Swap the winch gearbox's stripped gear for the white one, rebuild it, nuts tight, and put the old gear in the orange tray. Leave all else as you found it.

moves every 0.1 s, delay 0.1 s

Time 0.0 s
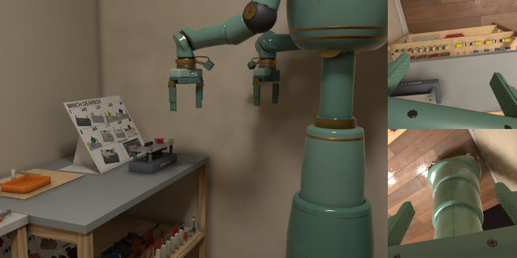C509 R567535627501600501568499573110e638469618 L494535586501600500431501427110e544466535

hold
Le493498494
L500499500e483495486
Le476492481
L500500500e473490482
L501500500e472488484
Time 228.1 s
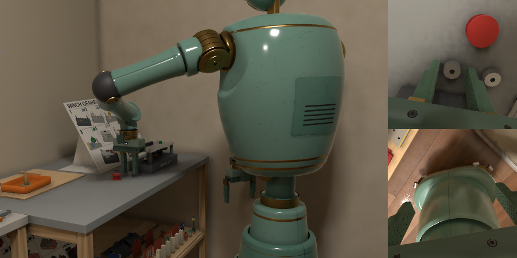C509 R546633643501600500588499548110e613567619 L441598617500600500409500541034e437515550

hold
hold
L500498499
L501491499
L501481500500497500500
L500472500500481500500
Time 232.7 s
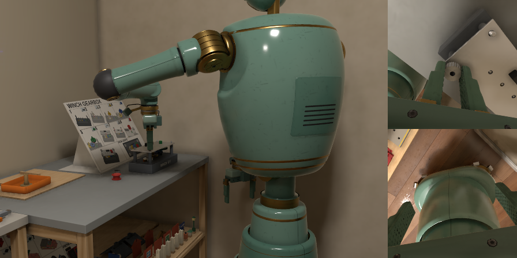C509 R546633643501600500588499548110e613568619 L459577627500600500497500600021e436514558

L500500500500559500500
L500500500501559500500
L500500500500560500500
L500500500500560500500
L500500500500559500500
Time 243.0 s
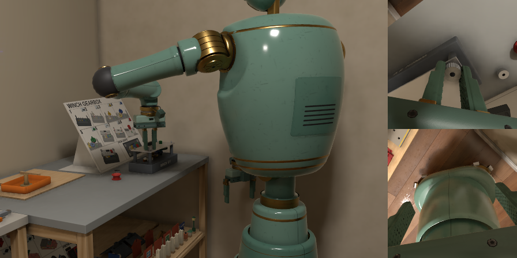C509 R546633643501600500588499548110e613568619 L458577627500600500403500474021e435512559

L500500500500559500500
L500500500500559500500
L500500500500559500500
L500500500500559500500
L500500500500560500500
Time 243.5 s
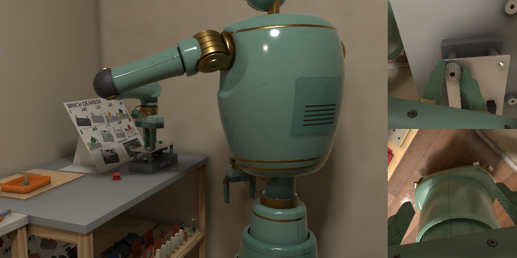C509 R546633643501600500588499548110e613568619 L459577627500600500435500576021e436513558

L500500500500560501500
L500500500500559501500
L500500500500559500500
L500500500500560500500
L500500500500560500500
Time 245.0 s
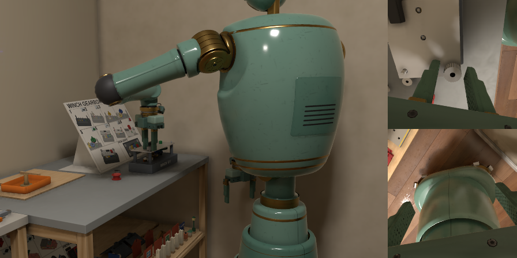C509 R546633643501600500588499548110e613568619 L458578627500600500575500434035e437517558

hold
L501500500500475500500
L501500500500450500500
L500499500500441500500
L500499500500441500500
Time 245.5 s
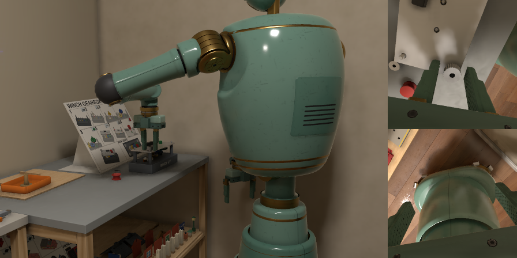C509 R546633643501600500588499548110e613568619 L459578627500600500597500476035e437517558

L500499500500441500500
L500500499500441500500
L501500499500440500500
L501499500500440500500
L500499500500441500500
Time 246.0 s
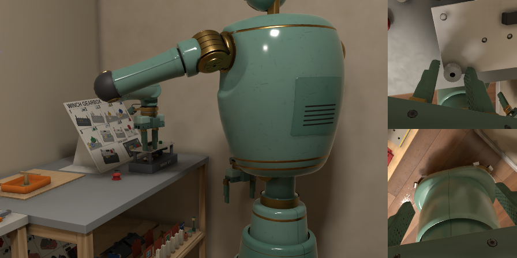C509 R546633643501600500588499548110e613568619 L459578627500600500555500584035e436515558

L500500500500441500500
L500500500500441500500
L500499500500441500500
L500499500500440500500
L500500499500440500500
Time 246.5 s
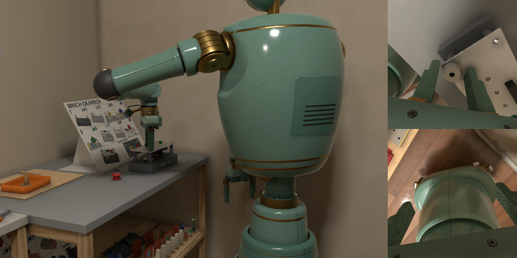C509 R546633643501600500588499548110e613568619 L458577627500600501448499586035e436513558

L500500499500441500500
L500499500500441500500
L501499500500441499500
L501500500500441499500
L500500500500440500500
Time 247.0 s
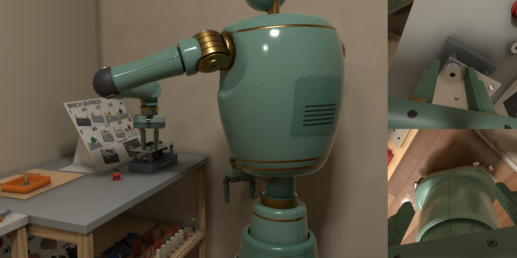C509 R546633643501600500588499548110e613568619 L459578627500600500400500491035e436512558

L500499500500440500500
L501499500500441500500
L500500500500445500465
L500500500500466500500
L500499499500488500500
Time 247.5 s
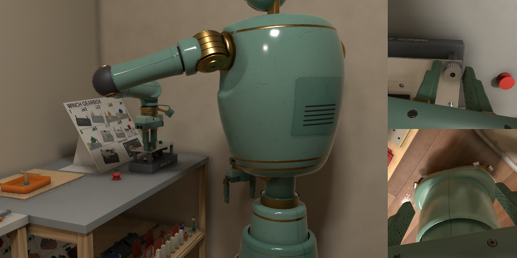C509 R546633643501600500588499548110e613568619 L458578627499600500448500414021e435511559

hold
L501499500500504500500
L501499500500525500500
L501499500500547500500
L501499500500558500500
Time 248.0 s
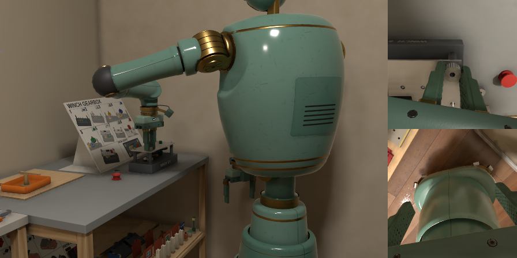C509 R546633643501600500588499548110e613568619 L458578627499600500432500427021e435511559

L501499499500560500500
L500499499500559500500
L500499499500559500500
L500499499500559500500
L500499500500559500500
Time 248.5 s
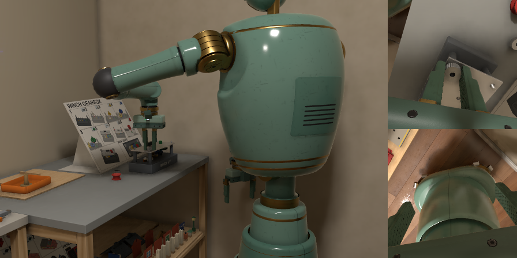C509 R546633643501600500588499548110e613568619 L458578627500600500404500530021e436512558

L500500500500560500500
L500500500500560500500
L500500499500559501500
L500500500500559501500
L500500500500559500500
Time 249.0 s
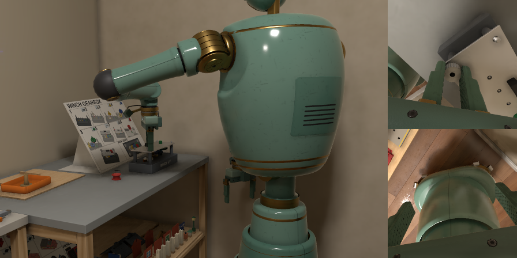C509 R546633643501600500588499548110e613568619 L459578627500600500485500599021e436514558

L500500500500559500500
L500500500500560500500
L500500500500560500500
L500500500500559501500
L500500500500559501500
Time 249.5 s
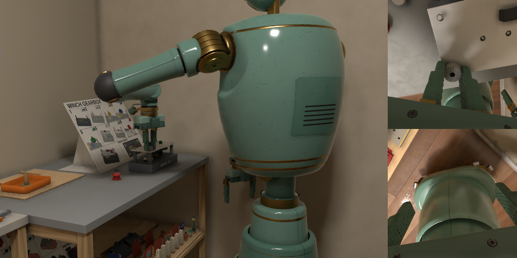C509 R546633643501600500588499548110e613568619 L459578627500600500588500547021e437516558

L500500500500560500500
L500500500500560500500
L500500500500559500500
L500500500500555500513
L500500500500535500500
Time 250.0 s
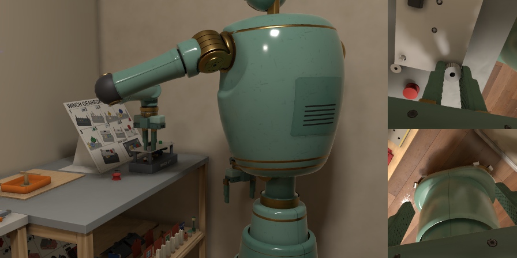C509 R546633643501600500588499548110e613568619 L458578627500600500587500451021e437517558

hold
hold
hold
L501499500500500500500
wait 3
L500500500500475500500
